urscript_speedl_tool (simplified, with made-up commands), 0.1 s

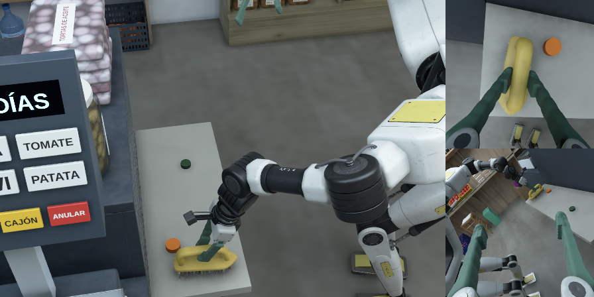R 108 925 1588, -11 26 -96, -88 43 22, 124. L -54 1217 899, -35 94 4, -13 -9 99, 23. Camera 1292, 0 69 73, 100 0 0

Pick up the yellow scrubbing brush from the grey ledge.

right: speedl(in_tool([0.000, 0.000, 0.000, 0.00, 0.00, 0.00]), a=5)
right: rq_move(0)
left: speedl(in_tool([0.017, 0.004, -0.046, 0.00, 0.00, 0.00]), a=5)
left: rq_move(219)
